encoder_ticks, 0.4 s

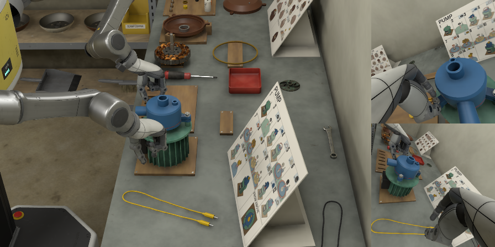R joints 94 90 -106 123 93 -29 5, 582 -328 225, 0 0 -100, 71 70 0, 9, tips 16 32 134, 17 69 136, 7 47 81, -11 44 71. L joints 92 39 -101 129 48 -87 142, 556 16 171, 4 -13 -99, -93 -38 1, 7, tips 16 -34 134, 17 -68 135, 7 -47 74, -11 -44 66. Torso joints 730. Base. Camera 798 -1569 1246, -7 80 -59, 100 6 -4
3117,3072,842,3449,3105,1719,2100,9,16,32,134,17,69,136,7,47,81,-11,44,71,3095,2490,896,3518,2592,1063,3669,7,16,-34,134,17,-68,135,7,-47,74,-11,-44,66,730,0,0,2048

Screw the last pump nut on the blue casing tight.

3114,3070,839,3451,3095,1723,2108,9,15,33,134,16,69,136,7,47,81,-11,44,70,3093,2383,970,3422,2829,868,3969,7,16,-35,134,17,-66,135,7,-47,80,-11,-44,71,733,0,0,2048
